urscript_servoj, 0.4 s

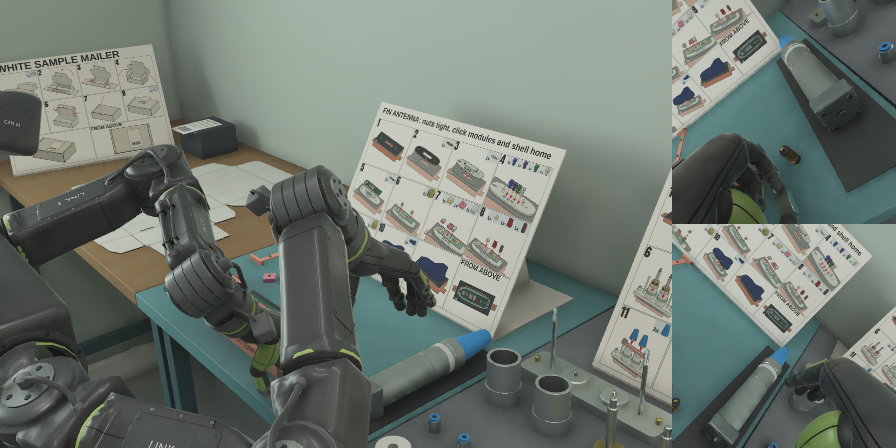R joints 109 71 -72 121 -90 88 -139, 410 -275 152, 0 1 -100, 98 18 1, 96, tips 15 -12 123, 21 106 124, 4 106 125, -13 107 122, -28 104 102. L joints 106 -11 -92 101 71 -98 115, 355 -152 17, -1 0 -100, -100 -7 1, 8, tips 18 -30 107, 18 -62 108, 6 -43 64, -9 -41 58, -21 -39 53. Torso joints 229. Base. Camera -93 -928 641, 53 75 -40, 80 -59 -6
servoj([1.9001, 1.2464, -1.2648, 2.1163, -1.5780, 1.5437, -2.4279]) # right
rq_move(0) # right
set_thumb([0.015, -0.012, 0.123]) # right
set_index([0.021, 0.106, 0.124]) # right
set_middle([0.004, 0.106, 0.125]) # right
set_ring([-0.013, 0.107, 0.122]) # right
set_little([-0.028, 0.104, 0.102]) # right
servoj([1.8442, -0.1984, -1.6103, 1.7600, 1.2378, -1.7036, 2.0052]) # left
rq_move(233) # left
set_thumb([0.018, -0.030, 0.107]) # left
set_index([0.018, -0.062, 0.108]) # left
set_middle([0.006, -0.043, 0.064]) # left
set_ring([-0.009, -0.041, 0.058]) # left
set_little([-0.021, -0.039, 0.053]) # left
set_torso([0.229])
set_base([0.000, 0.000, 0.0000])

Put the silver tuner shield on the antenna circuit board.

servoj([1.9001, 1.2454, -1.2650, 2.1169, -1.5786, 1.5439, -2.4266]) # right
servoj([1.9633, -0.0254, -1.5638, 1.8551, 1.3389, -1.6705, 1.9011]) # left
rq_move(255) # left
set_thumb([0.018, -0.034, 0.104]) # left
set_index([0.019, -0.056, 0.105]) # left
set_middle([0.006, -0.045, 0.062]) # left
set_ring([-0.010, -0.042, 0.057]) # left
set_little([-0.021, -0.040, 0.052]) # left
set_base([0.000, 0.000, -0.0001])
